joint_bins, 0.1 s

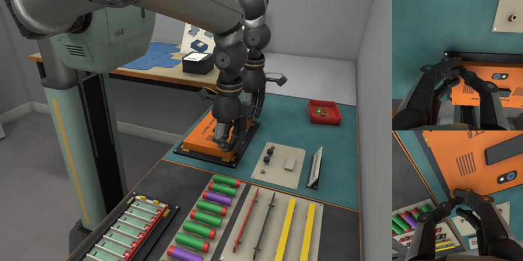R joints 108 27 -115 113 -67 8 100, 474 -105 53, 1 3 -100, 27 96 3, 10, tips 0 -11 144, 23 1 144, 0 17 147, -23 2 144. L joints 113 20 -121 110 -63 12 -95, 477 94 53, 0 3 -100, -5 -100 -3, 10, tips 0 12 144, 23 -2 144, 0 -16 147, -23 0 144. Torso joints 661. Base. Camera 669 -722 467, -36 79 -50, 91 41 -1

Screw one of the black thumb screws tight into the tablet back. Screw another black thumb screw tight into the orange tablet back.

124 129 133 127 122 126 173 0 128 128 128 128 128 128 128 128 127 128 128 128 132 127 123 130 134 128 83 0 128 128 128 128 128 128 128 128 128 128 128 128 128 128 128 128
